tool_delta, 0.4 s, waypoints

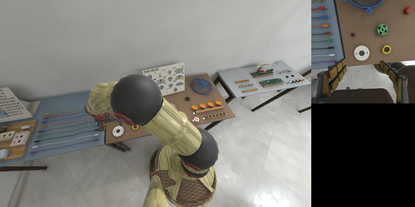R -316 750 259, 0 100 0, 99 0 15, 110. Base. Camera 918, 0 86 52, 100 0 0

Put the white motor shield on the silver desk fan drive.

R499500600 B500500500
